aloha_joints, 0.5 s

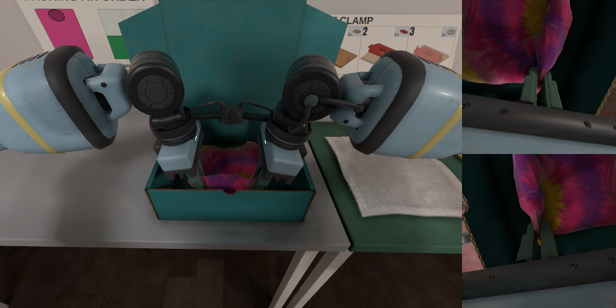R joints 128 30 -83 103 -83 83 -16, 508 -54 44, 2 25 -97, 100 -1 1, 7. L joints 129 28 -84 101 96 -87 -18, 515 63 45, 1 -18 -98, -100 2 -2, 8. Torso joints 256. Base. Head 0 42. Camera 242 0 363, 74 0 -67, 0 -100 0
[2.254, 0.492, -1.470, 1.764, 1.679, -1.511, -0.309, 0.07, 2.235, 0.517, -1.453, 1.805, -1.457, 1.448, -0.272, 0.06, 0.256, 0.000, 0.000, 0.000, -0.002, 0.732]

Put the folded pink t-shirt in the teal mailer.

[2.255, 0.494, -1.467, 1.771, 1.688, -1.516, -0.303, 0.24, 2.234, 0.518, -1.451, 1.810, -1.450, 1.452, -0.267, 0.31, 0.256, 0.000, 0.000, 0.000, -0.003, 0.733]
